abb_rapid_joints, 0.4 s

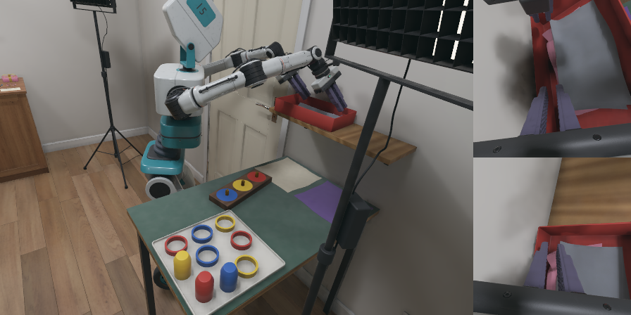R joints 120 15 -112 49 -90 71 97, 740 -210 390, 63 -17 -76, -72 -50 -49, 16. L joints 110 10 -82 75 74 -74 3, 631 -54 391, 65 -27 -71, -73 -49 -48, 16. Torso joints 336. Base. Camera 130 -1280 723, 14 87 -48, 99 -11 8
T_ROB_R: MoveAbsJ [120.1,15.0,-111.7,49.4,-89.7,71.4,97.1], vmax, fine, tool0;
T_ROB_R: g_MoveTo 15.9;
T_ROB_L: MoveAbsJ [109.8,10.0,-82.0,74.8,74.5,-73.6,3.4], vmax, fine, tool0;
T_ROB_L: g_MoveTo 15.9;
Set_torso [336.5];
Set_base [0.0,0.0,0.0];

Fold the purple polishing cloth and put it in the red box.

T_ROB_R: MoveAbsJ [120.9,14.3,-110.9,47.1,-89.0,72.8,95.1], vmax, fine, tool0;
T_ROB_L: MoveAbsJ [111.1,9.0,-81.0,72.8,75.5,-75.2,2.0], vmax, fine, tool0;
Set_base [0.0,-0.1,0.0];
